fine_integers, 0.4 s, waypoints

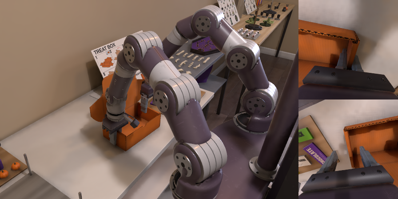R 483 -107 884, 7 0 -100, -2 100 0, 70. L 476 108 823, 8 0 -100, -2 100 0, 13. Base. Camera -140 624 1526, 55 -64 -53, -74 -67 4
48280,-10737,88383,-366,30744,62,6982,47621,10826,82320,-336,30647,-22,1346,0,0,0

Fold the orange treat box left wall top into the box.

48540,-20154,91765,-519,30635,30,6982,47632,10801,82326,-325,30640,-27,972,6,-14,1
